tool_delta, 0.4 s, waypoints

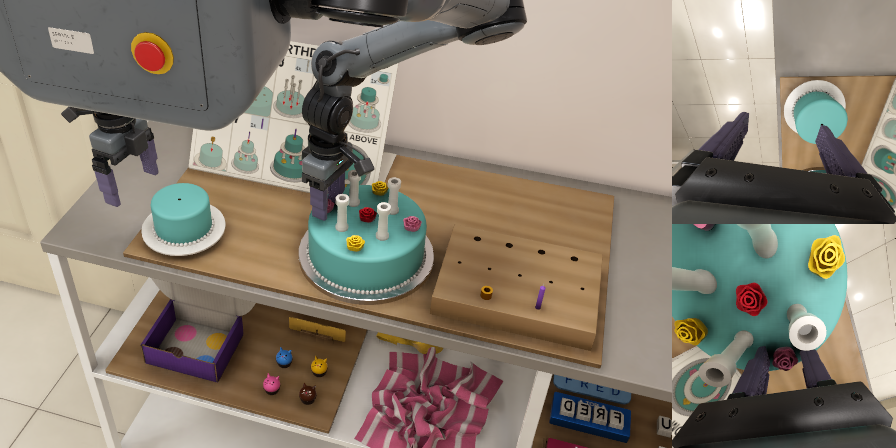R -7 933 1144, 0 100 0, -55 0 -84, 43. L -358 869 1124, 4 100 -2, 48 0 88, 94. Base. Camera 1054, 1 65 76, 100 -1 0

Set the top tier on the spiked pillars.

R479512461500500500537 L513522510500500500486 B500500499
